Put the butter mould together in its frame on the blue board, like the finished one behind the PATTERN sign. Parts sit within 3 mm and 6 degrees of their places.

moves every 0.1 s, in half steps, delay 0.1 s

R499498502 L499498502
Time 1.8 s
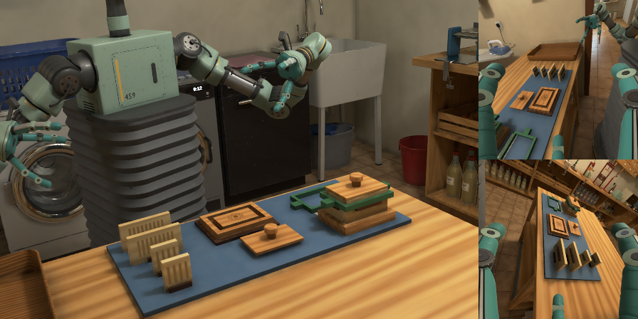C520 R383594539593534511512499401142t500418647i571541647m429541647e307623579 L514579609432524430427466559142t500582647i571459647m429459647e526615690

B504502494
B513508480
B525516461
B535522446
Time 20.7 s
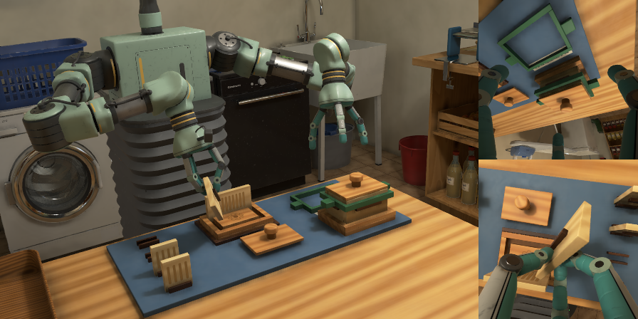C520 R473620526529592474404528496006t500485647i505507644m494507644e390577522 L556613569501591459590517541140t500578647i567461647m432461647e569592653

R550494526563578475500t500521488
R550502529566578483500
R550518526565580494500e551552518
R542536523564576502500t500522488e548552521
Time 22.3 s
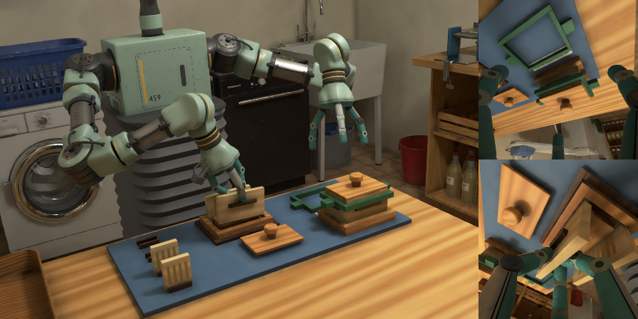C520 R489630534536593511456507590006t500485647i505507644m494507644e402599529 L556613569501591459590517541140t500578647i567461647m432461647e569592653

R497510501
R497510501
R499506502
R501504503t500521488
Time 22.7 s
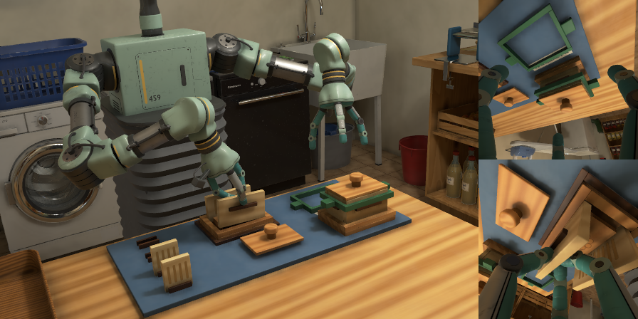C520 R489632534536593510456507590006t500485647i505507644m494507644e401601530 L556613569501591459590517541140t500578647i567461647m432461647e569592653

R499504502502500496500
R496508500502500492500m515488488
R492510498502500492500
R492508498502500492500
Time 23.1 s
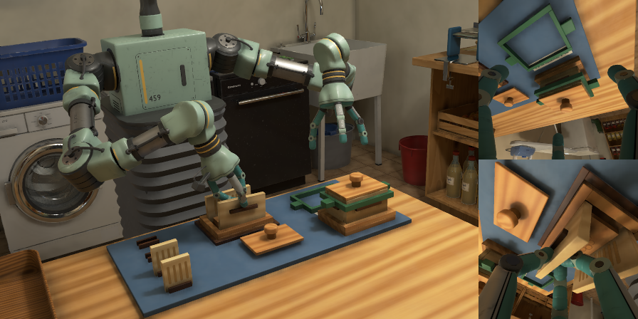C520 R489633534538592511456507590006t500485647i505507644m494507644e401603530 L556613569501591459590517541140t500578647i567461647m432461647e569592653

R494506499m516487488
R496504500t500522488
R497502501
hold
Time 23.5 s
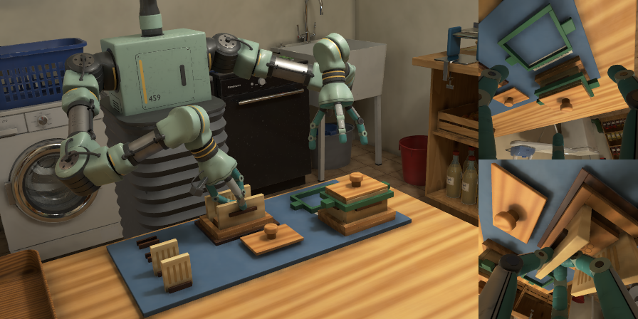C520 R489635534541591512456508590006t500485647i505507644m494507644e398605531 L556613569501591459590517541140t500578647i567461647m432461647e569592653

hold
hold
Rt500511495i492493495m508493495
R497496501t500499500i499500500m501500500
Rt500498500i501501500m499501500
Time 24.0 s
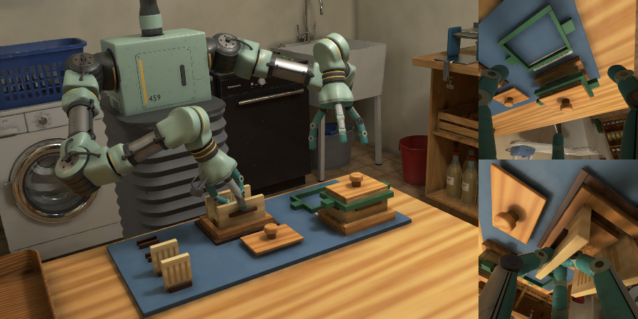C520 R488635534541591512456508590007t500485647i505507644m494507644e398605531 L556613569501591459590517541140t500578647i567461647m432461647e569592653

Rt500498500i502501500m498501500
R497494501t500497499i503502499m497502499
R497488501t500493499i508503500m492503500
R497470501t500486499i519508502m483507502
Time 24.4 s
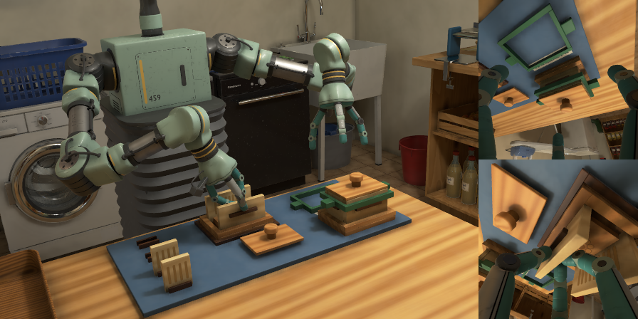C520 R489635534541591512456508590013t500481647i508509644m491509644e398605531 L556613569501591459590517541140t500578647i567461647m432461647e569592653

R494450499t500480500i525511503m476511503
R481422484502500501500t500476500i528513502m473513502
R461412466t500481500i521510501m479511501
R429432436503500504500
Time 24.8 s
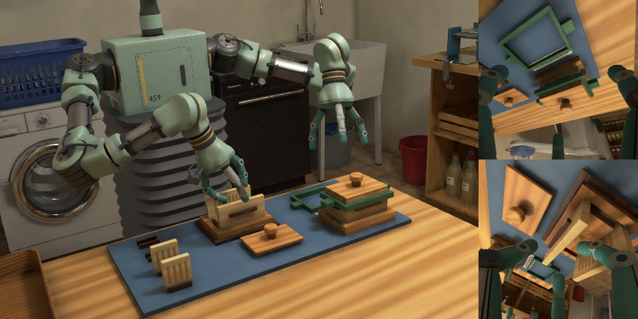C520 R487625533540591512456507590065t500457647i534521647m466520647e398600529 L556613569501591459590517541140t500578647i567461647m432461647e569592653

R402470417504500506500e426466482
R388502401504500506500i503501500e413482491
R385518398505498504500e415488497
R385524398504498506500e420484499
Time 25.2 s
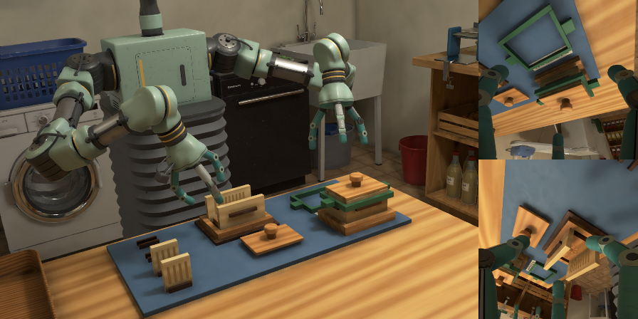C520 R470620517538592514456504590083t500450647i543525647m457525647e387593525 L556613569501591459590517541140t500578647i567461647m432461647e569592653

R386526400
R394524406502500505500
R403526415
R427524436
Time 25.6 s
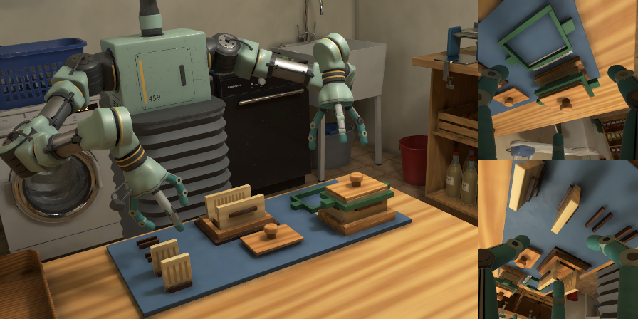C520 R448626497535592517455501589084t500450647i543525647m457525647e370589525 L556613569501591459590517541140t500578647i567461647m432461647e569592653

R449520458499500502500
R476512482
R489504495
hold
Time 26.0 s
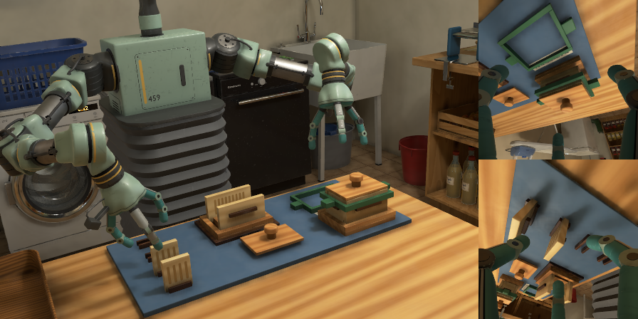C520 R441629491534593517455500589084t500450647i543525647m457525647e368588526 L556613569501591459590517541140t500578647i567461647m432461647e569592653

R499498502
hold
R501500503t500504500i496498500m503498500
R505510504500502500500t500512500i490494500m510494500
R509524509i490494500m510494500
R513532511502502501500t500512500i489494500m510494500
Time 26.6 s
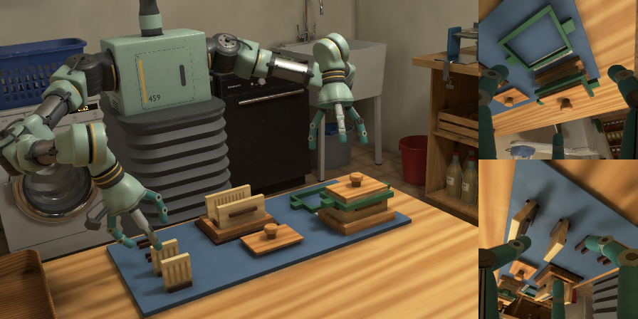C520 R442630492534593516456501590077t500454647i540523647m460523647e368588526 L556613569501591459590517541140t500578647i567461647m432461647e569592653

R513534511t500513500i489494500m511494500
R510528507t500513500i489494500m511494500
R506518505t500513500i489494500m511494500
R502508505t500513500i489493500m511493500
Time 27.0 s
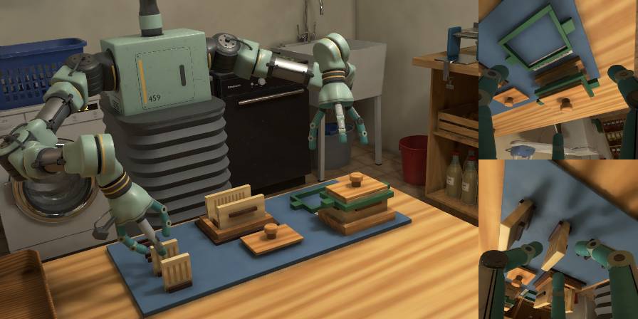C520 R444636493534593517456499590046t500470647i527516647m473516647e369592526 L556613569501591459590517541140t500578647i567461647m432461647e569592653

Rt500513500i489493500m511493500
Rt500507499i489493499m511493499
Rt500507499i494497499m506497499
Rt500501499i499500499m506496499
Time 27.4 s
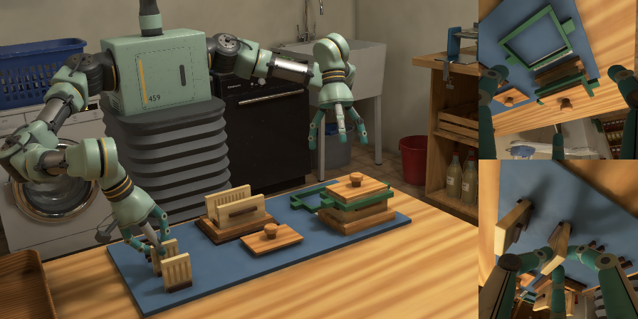C520 R445637493534593517456500590019t500484648i515509648m485509647e370593527 L556613569501591459590517541140t500578647i567461647m432461647e569592653

Rt500514493i486491491m513492492
Rt500524486i474483480m524484481
Rt500529482i469480474m527482476
R499496502t500525485i482483485m515484486
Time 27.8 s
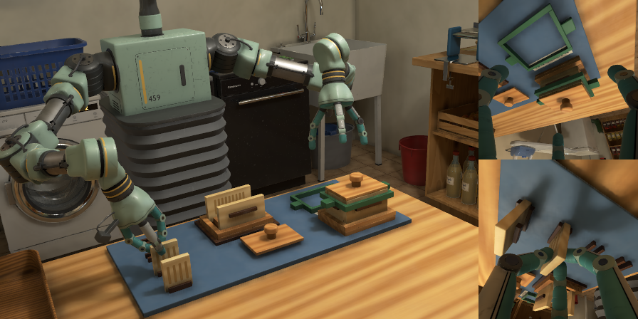C520 R445637493534593517456500590007t500485647i507507644m495508644e370593527 L556613569501591459590517541140t500578647i567461647m432461647e569592653

Rt500526484i483483485m515484486
Rt500527484i483482485m516483486
Rt500527483i483481484m516482485
R500496504t500528482m516481484
Rt500527483i482480483
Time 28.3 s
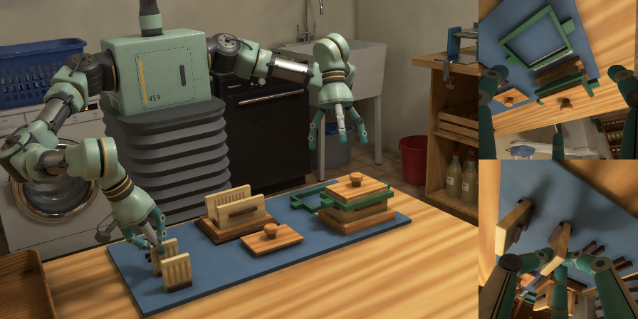C520 R445637493534593517456500590006t500485646i506507643m495507643e370593527 L556613569501591459590517541140t500578647i567461647m432461647e569592653

Rm516480484
Rt500528482i482479483
hold
Ri484479484m515480485
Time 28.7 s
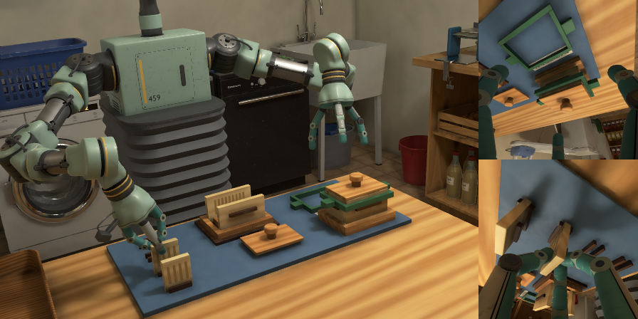C520 R445637493534593517456500590006t500485647i506507643m495507643e370593527 L556613569501591459590517541140t500578647i567461647m432461647e569592653

R497492501
R497482501i485479484m513480486
R502466505500504500500
R509450513500508500500i487479485m512480487
R526438533500520500500t500526484i478484480m521484481
